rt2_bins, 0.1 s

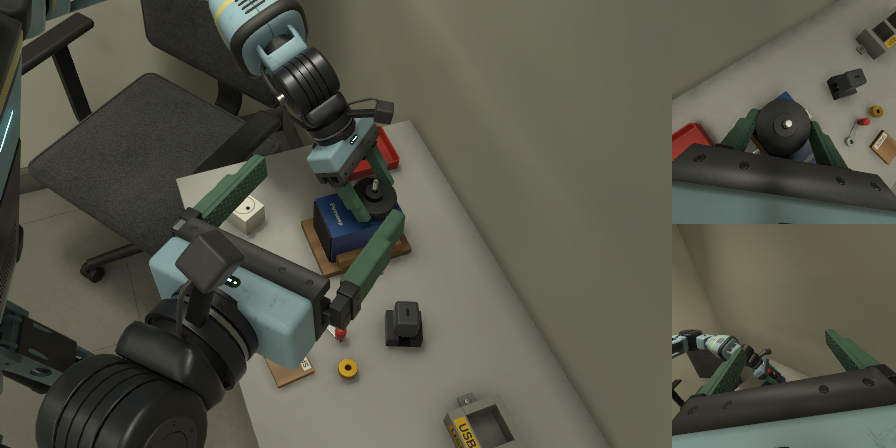R 438 -102 496, 57 82 -7, 82 -56 12, 110. L 542 208 104, 48 -31 -82, -54 -84 0, 69. Base. Camera 417 -403 884, 7 58 -81, 100 -6 4

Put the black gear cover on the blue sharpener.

0 128 128 128 128 128 128 0 128 128 127 128 128 128 132 128 128 128
